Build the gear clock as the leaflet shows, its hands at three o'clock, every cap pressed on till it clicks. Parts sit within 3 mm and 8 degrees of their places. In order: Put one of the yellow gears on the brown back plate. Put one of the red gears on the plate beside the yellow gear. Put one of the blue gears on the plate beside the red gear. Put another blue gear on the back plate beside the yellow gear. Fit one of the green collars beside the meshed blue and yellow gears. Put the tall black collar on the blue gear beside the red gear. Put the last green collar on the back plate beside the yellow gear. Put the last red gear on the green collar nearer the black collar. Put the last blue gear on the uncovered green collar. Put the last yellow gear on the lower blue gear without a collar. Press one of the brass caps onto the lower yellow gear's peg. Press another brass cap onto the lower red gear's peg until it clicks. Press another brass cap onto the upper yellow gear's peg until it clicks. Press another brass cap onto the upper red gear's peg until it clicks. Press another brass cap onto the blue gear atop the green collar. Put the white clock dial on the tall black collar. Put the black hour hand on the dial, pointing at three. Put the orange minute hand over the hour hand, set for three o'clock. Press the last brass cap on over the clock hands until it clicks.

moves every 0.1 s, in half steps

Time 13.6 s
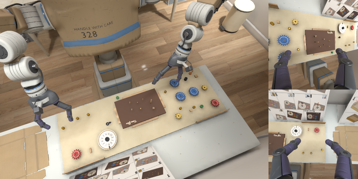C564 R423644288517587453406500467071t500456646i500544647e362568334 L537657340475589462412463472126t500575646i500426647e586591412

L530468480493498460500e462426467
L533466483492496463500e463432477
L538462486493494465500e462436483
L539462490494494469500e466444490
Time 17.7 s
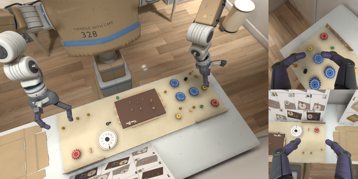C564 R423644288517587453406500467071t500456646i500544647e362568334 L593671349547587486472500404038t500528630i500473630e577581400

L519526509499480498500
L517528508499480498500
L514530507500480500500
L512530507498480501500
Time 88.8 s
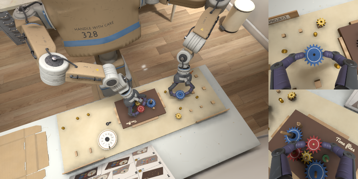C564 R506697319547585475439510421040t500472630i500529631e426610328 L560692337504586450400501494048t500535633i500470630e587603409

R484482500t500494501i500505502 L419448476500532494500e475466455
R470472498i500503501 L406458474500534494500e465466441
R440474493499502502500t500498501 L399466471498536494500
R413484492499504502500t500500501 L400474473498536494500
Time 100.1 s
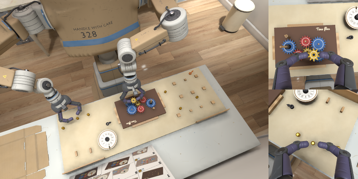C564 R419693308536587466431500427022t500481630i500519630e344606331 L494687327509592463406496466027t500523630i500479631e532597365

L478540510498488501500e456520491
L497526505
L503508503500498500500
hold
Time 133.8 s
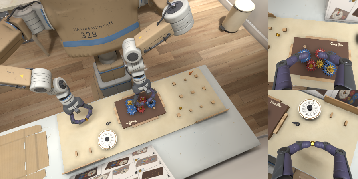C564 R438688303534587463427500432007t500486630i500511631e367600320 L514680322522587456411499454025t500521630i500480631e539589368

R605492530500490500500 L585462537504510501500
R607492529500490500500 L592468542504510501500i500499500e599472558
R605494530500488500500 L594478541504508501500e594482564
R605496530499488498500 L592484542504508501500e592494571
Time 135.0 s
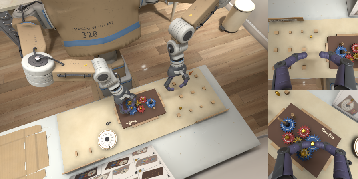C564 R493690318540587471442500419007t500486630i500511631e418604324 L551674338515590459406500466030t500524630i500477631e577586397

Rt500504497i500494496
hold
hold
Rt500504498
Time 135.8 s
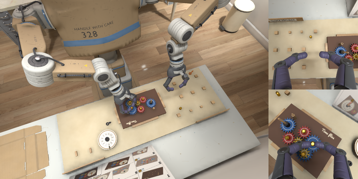C564 R493690317541587471442500419008t500486630i500511631e418604324 L551674337515590459406500466030t500524630i500477631e576586396

R496496501
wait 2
R498498501
R498502501501500502500
R498504501
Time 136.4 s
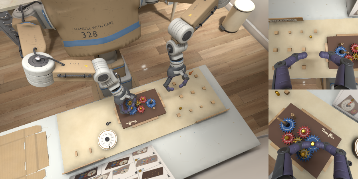C564 R493690317540587472442500418008t500486630i500511631e418604324 L551674337515590459406500466030t500524630i500477631e576586396

R498506501
R496508501
R497506503
R496502501
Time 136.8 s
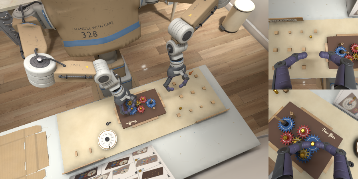C564 R493692317540587471442500419008t500486630i500511631e418605324 L551674337515590459406500466030t500524630i500477631e576586396

hold
hold
R497504503
R497512503
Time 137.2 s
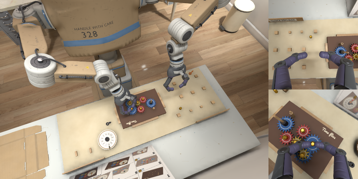C564 R493693317540587471442500419008t500486630i500511631e418606324 L551674337515590459406500466030t500524630i500477631e576586396

R498516501
R496514501t500505497i500493497
Ri500492497
Rt500506497i500490496
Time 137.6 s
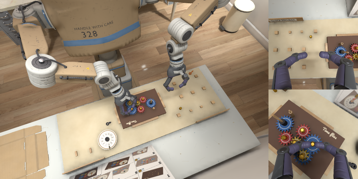C564 R493694317541587471442500419008t500486629i500511629e419607324 L551674338515590459406500466030t500524630i500477631e576586396

R496498501t500507497i500489496
R496488501t500508496i500488495
R497488503t500509495i500487493
hold
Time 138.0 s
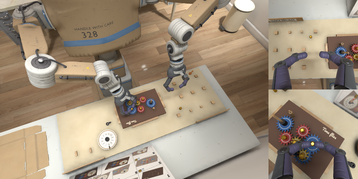C564 R493694317540587472442500419007t500486630i500510631e419606324 L551674337515590459406500466030t500524630i500477631e576586396

hold
hold
R498496501t500507496i500490494
R498498501t500502498i500496498
Rt500499500i500501500
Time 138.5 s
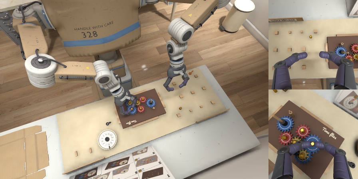C564 R493694317540587472442500419007t500486630i500510631e419606324 L551674337515590459406500466030t500524630i500477631e576586396

R497492503t500496500i500503500
R497480503t500494500i500506500
R496468501t500496500i500508500
R496460501i500506500
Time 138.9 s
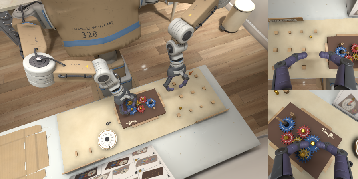C564 R493690317540587471442500419017t500481630i500515631e418604324 L551674338515590459406500466030t500524630i500477631e576586396

R498454501i500503500
R499456502
R499464502
R496478501
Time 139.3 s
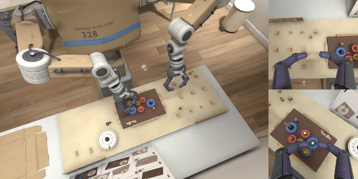C564 R493682317540587471442500419020t500481630i500518631e417598324 L551674338515590459406500466030t500524630i500477631e576586396

hold
hold
R499498502
B500501500
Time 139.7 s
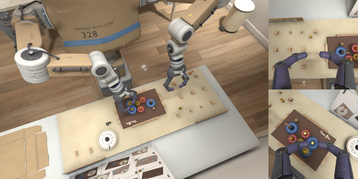C564 R493681317540587471442500419020t500481630i500518631e417598324 L551674337515590459406500466030t500524630i500477631e576586396

B500508500
B500520500
B499534500
B499546500
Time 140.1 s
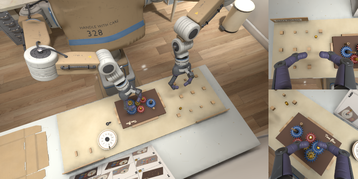C564 R499681320540587472442500419020t500481630i500518631e425598327 L557674340515590459406501466030t500524630i500477631e584586399

B499554500
B499558500
B498559500
B498556500
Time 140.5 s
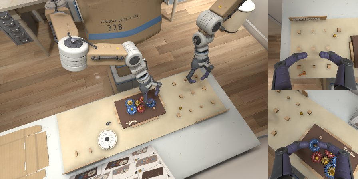C564 R526681329540587471442500419020t500481630i500518631e447598335 L583674350515590459406500466030t500524630i500477631e606586407

B499547500
B499536500
B500522500
hold
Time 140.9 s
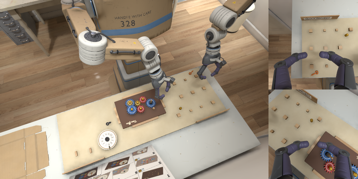C564 R538681334540587471442500419020t500481630i500518631e461598340 L595674354515590459406500466030t500524630i500477631e620585412

hold
hold
hold
hold
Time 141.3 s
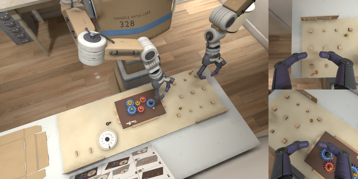C564 R537681334540587472442500419020t500481630i500518631e462598341 L595674354515590459406500466030t500524630i500477631e621586413

hold
hold
hold
R473498484500506500500t500494500i500506500
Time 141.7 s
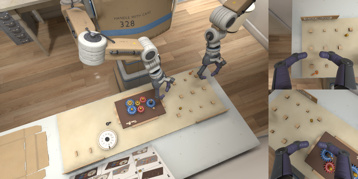C564 R537681334540587471442500419020t500481630i500518631e462598341 L595674354515590459406500466030t500524630i500477631e621586413

R447500465500514500500
R424502448500520500500
R412502441500522500500
R406502436500524500500
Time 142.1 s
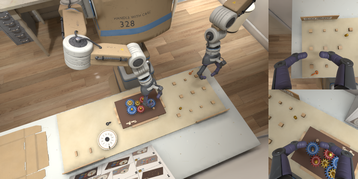C564 R521682322536587466431500428032t500475630i500524631e450598337 L595674354515590459406500466030t500524630i500477631e621586413

R406502436500524500500
R406504436500524500500
R406504436498524501500
R407506438498524501500
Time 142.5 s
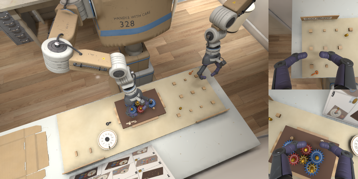C564 R502683308529587460419500441032t500475630i500524631e434598334 L595674354515590459406500466030t500524630i500477631e621586413

R409506438500524500500
R408506436500526500500
R408506436498526501500
R409508438498524501500e452506507
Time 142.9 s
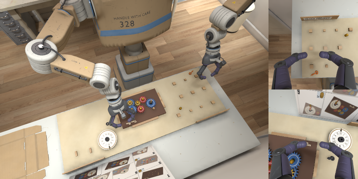C564 R482685294522587455410500457032t500475630i500524631e420600335 L595674354515590459406500466030t500524630i500477631e621586413

R409510438500524500500e456506508
R416510442500522500500
R421514447498522501500
R439518458498518501500
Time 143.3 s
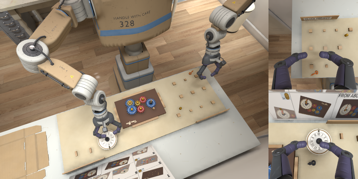C564 R465689282514587452404500472032t500475630i500524631e411602336 L595674354515590459406500466030t500524630i500477631e621586413

R457518472498512501500
R478510487498506501500
hold
hold
hold
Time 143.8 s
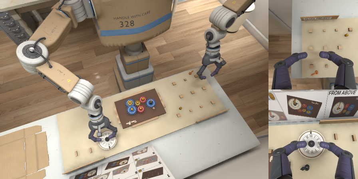C564 R461691279512587451403500476032t500475630i500524631e410604337 L595674354515590459406500466030t500524630i500477631e621586413

hold
hold
R503498503
hold
R503496503
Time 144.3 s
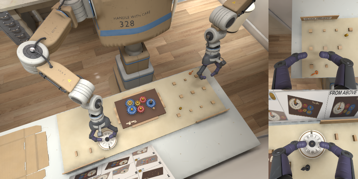C564 R461691279512587451403500476032t500475630i500524631e410604337 L595674354515590459406500466030t500524630i500477631e621586413

hold
hold
R499508504
R501520504
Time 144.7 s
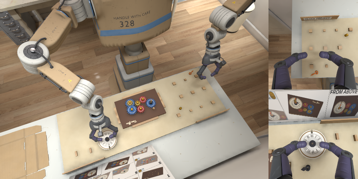C564 R461692279512587451403500476032t500475630i500524631e410604337 L595674354515590459406500466030t500524630i500477631e621586413

R501526504
R499522502t500507500i500494500
R499518502
R501510502
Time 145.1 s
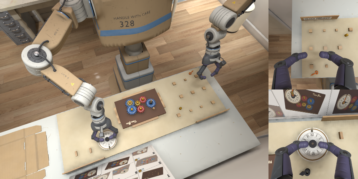C564 R462697279512587451403500476022t500481630i500520631e411608336 L595674354515590459406500466030t500524630i500477631e621586413

R501504502i500494500
Rt500501500i500494500
Rt500497500i500497500
Rt500500498i500496497
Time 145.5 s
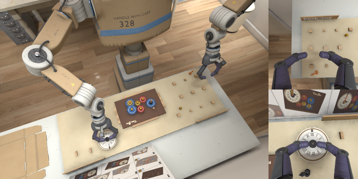C564 R462698279512587451403500476019t500480630i500516631e412608336 L595674354515590459406500466030t500524630i500477631e621586413

Rt500504497i500492495
hold
Rt500504499i500495498
hold
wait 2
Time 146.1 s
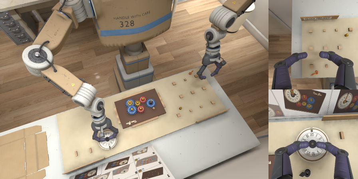C564 R462698279512587451403500476016t500482629i500515630e412608336 L595674354515590459406500466030t500524630i500477631e621586413

hold
R497498503
hold
hold
hold
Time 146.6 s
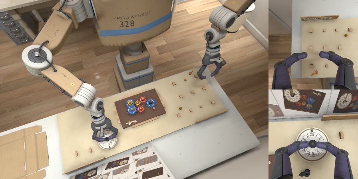C564 R461698279512586451403500476016t500482629i500515630e411608336 L595674354515590459406500466030t500524630i500477631e621586413

R501478504
R506458509
R525448522
R546450539500502500500t500504499i500494498
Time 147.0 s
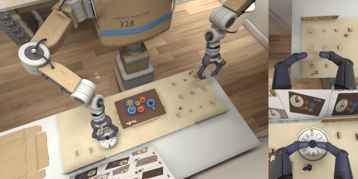C564 R464692281512586451403500476016t500482629i500515630e411605336 L595674354515590459406500466030t500524630i500477631e621586413

R562456554
R572464561t500505498i500492497
R578472566t500506497i500491495e574480488
R578478566t500507497i500490495e583478492
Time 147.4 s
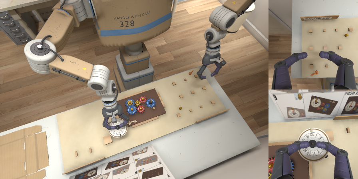C564 R478684293512586451403500476015t500482630i500515631e421600335 L595674354515590459406500466030t500524630i500477631e621586413

R578482566t500506497i500491495
R576486567t500505497i500493496
R576488568t500503498i500494497e593484508
R576490568e602480516
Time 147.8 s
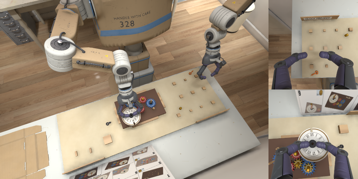C564 R494682307512586451403500476015t500482630i500515631e440596335 L595674354515590459406500466030t500524630i500477631e621586413

R576492567500502500500e604476526
R576496567e604480534
R570498562e593486537
R563502556e581486540
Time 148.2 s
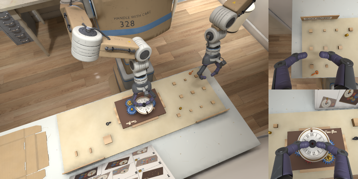C564 R510681320511586451403500477015t500482630i500514631e461592341 L595674354515590459406500466030t500524630i500477631e621586413

R547506543
R532510533
R515504519
hold
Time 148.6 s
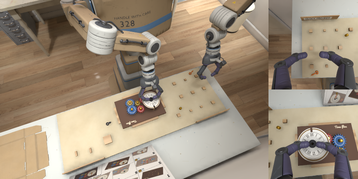C564 R518683327511586451403500477015t500482630i500514631e470592347 L595674354515590459406500466030t500524630i500477631e621586413

R498498501
hold
hold
hold
hold
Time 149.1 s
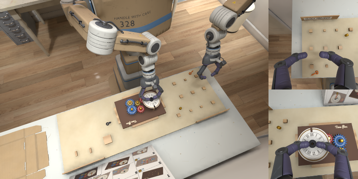C564 R518683327511586451403500477015t500482630i500514631e470592347 L595674354515590459406500466030t500524630i500477631e621586413

R494498502
hold
hold
hold
